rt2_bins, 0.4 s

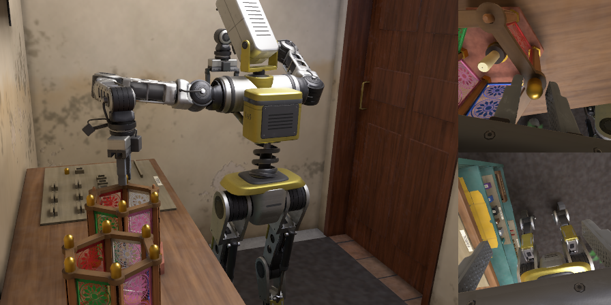R 341 9 331, 0 0 -100, 0 -100 0, 110. L -238 528 211, 0 -1 -100, 89 -46 0, 29. Base. Camera -1346 734 633, 87 -39 -30, -41 -91 3

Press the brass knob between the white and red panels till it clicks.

0 128 128 128 128 128 128 0 128 128 142 128 128 128 187 128 128 128
